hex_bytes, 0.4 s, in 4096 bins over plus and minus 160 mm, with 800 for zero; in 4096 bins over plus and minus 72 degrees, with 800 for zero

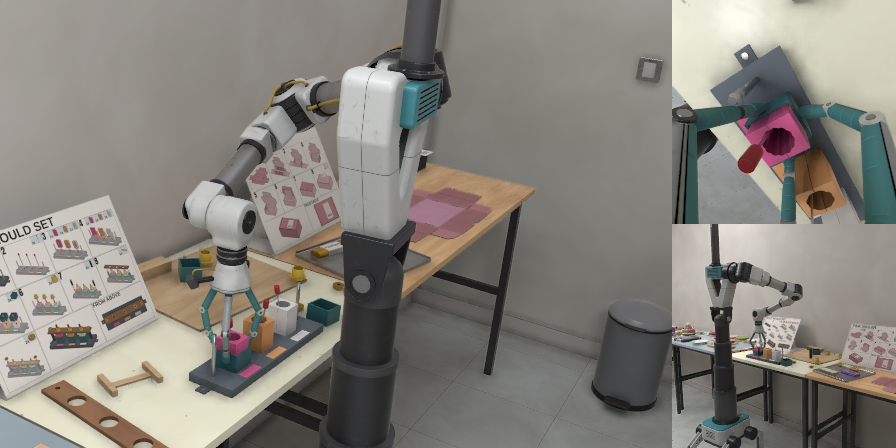R -147 858 1496, 1 100 0, 0 0 100, 48, tips 0 -32 197, 21 14 196, -25 23 198. Base. Camera 1705, 3 35 94, 100 -9 0

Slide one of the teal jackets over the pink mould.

7D77FC6AB80380B80BB0C80075981E8A986782C73E8838337FC801800
